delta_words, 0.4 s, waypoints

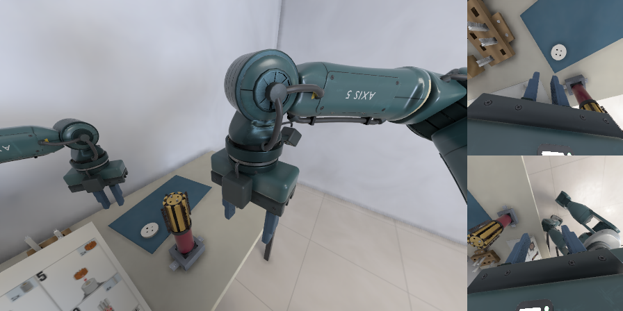R 24 226 174, -1 100 0, 80 1 -60, 64. L -344 335 322, 1 100 0, 94 -1 35, 24. Base. Head -9 29. Camera 529, 0 49 87, 100 0 0

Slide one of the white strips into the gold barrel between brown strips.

R right 0 tipaway 0 L left 115 down 49 near 30 ccw 26 B500500500
